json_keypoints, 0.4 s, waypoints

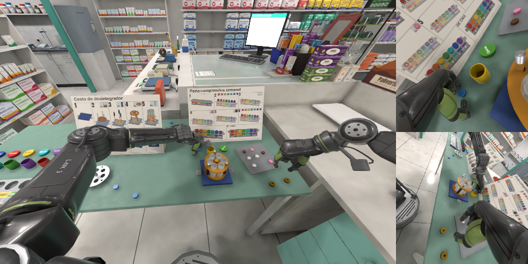R 452 -248 121, 0 0 -100, 17 99 0, 18, tips 15 24 124, 15 70 125, 6 43 74, -10 41 66, -22 39 60. L 580 105 -3, 0 0 -100, -97 26 0, 21, tips 16 -22 106, 17 -72 108, 6 -43 74, -10 -41 66, -22 -39 60. Base. Camera 107 15 547, 74 14 -65, 19 -98 0
{"right": {"points": [452.3, -248.3, 241.3, 448.9, -266.6, 121.2, 455.5, -229.2, 121.3], "thumb": [15.2, 23.7, 124.4], "index": [15.3, 70.0, 125.2], "middle": [6.2, 43.3, 74.1], "ring": [-10.3, 40.7, 65.5], "little": [-21.7, 39.3, 59.8]}, "left": {"points": [580.5, 104.8, 117.2, 560.5, 110.3, -2.8, 600.0, 99.7, -2.9], "thumb": [16.3, -21.7, 106.3], "index": [16.9, -71.7, 107.6], "middle": [6.3, -43.4, 73.9], "ring": [-9.7, -40.5, 66.2], "little": [-21.5, -39.1, 59.9]}, "base": [0.0, 0.0, 0.000]}

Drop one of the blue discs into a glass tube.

{"right": {"points": [452.4, -248.5, 241.3, 449.0, -266.8, 121.3, 455.5, -229.3, 121.4], "thumb": [15.3, 23.8, 124.4], "index": [15.2, 69.4, 125.2], "middle": [6.6, 43.3, 74.2], "ring": [-10.4, 40.7, 65.0], "little": [-21.4, 39.3, 59.8]}, "left": {"points": [580.5, 104.9, 117.0, 563.6, 109.5, -2.9, 596.8, 100.6, -3.0], "thumb": [16.4, -26.7, 105.5], "index": [17.1, -66.6, 106.8], "middle": [6.3, -43.4, 70.9], "ring": [-9.7, -40.5, 63.2], "little": [-20.5, -39.1, 56.9]}, "base": [-0.1, 0.0, 0.000]}
